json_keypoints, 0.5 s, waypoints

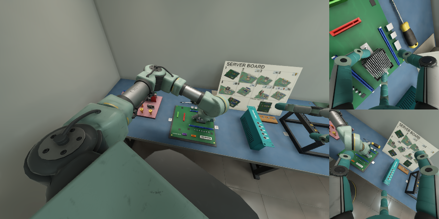R 456 -132 372, 60 54 -60, 60 -79 -11, 142, tips 0 -82 147, 71 41 147, -71 41 147. L 559 126 56, 46 23 -86, 76 38 52, 73, tips 0 45 146, 39 -21 146, -38 -22 146. Base. Head 38 48. Camera 87 47 576, 52 41 -75, 61 -79 0
{"right": {"points": [384.1, -195.9, 444.1, 406.8, -67.5, 381.2, 504.3, -195.8, 363.5], "thumb": [0.0, -81.8, 146.7], "index": [70.7, 40.8, 146.7], "middle": [-70.7, 40.8, 146.7]}, "left": {"points": [503.4, 98.7, 158.8, 594.7, 144.0, 80.2, 523.7, 108.3, 32.1], "thumb": [0.0, 45.2, 146.2], "index": [38.8, -21.4, 146.1], "middle": [-38.2, -21.6, 146.3]}, "base": [0.0, 0.0, 0.000], "head": [0.659, 0.841]}

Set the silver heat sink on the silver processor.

{"right": {"points": [384.9, -196.0, 443.8, 407.7, -67.6, 380.8, 505.2, -195.8, 363.2]}, "left": {"points": [495.8, 105.9, 181.5, 592.7, 152.6, 107.5, 516.2, 111.5, 52.7], "thumb": [0.0, 45.4, 146.2], "index": [41.3, -27.6, 146.8], "middle": [-42.7, -29.4, 147.1]}}
